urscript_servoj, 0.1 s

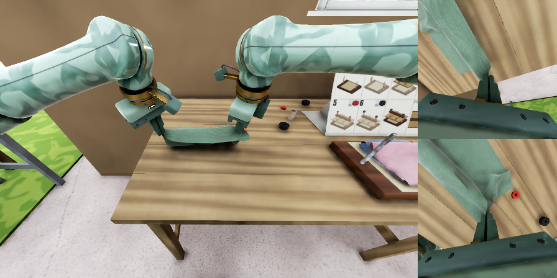R joints 136 30 -101 104 129 -100 45, 565 -109 116, 26 0 -97, 82 -53 22, 2. L joints 115 32 -76 104 129 -126 -20, 570 122 116, 26 0 -97, -67 72 -18, 2. Torso joints 143. Base. Head -3 41. Camera 247 -4 360, 75 -4 -66, -5 -100 0
servoj([2.3667, 0.5240, -1.7624, 1.8190, 2.2532, -1.7401, 0.7895]) # right
rq_move(250) # right
servoj([2.0110, 0.5511, -1.3224, 1.8211, 2.2572, -2.1986, -0.3573]) # left
rq_move(251) # left
set_torso([0.143])
set_base([0.000, 0.000, 0.0000])
set_head([-0.0498, 0.7208])

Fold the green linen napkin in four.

servoj([2.3686, 0.5464, -1.7737, 1.8974, 2.2599, -1.7245, 0.8341]) # right
servoj([2.0107, 0.5760, -1.3458, 1.8979, 2.2802, -2.1803, -0.3090]) # left
rq_move(249) # left
set_base([0.000, 0.000, 0.0003])
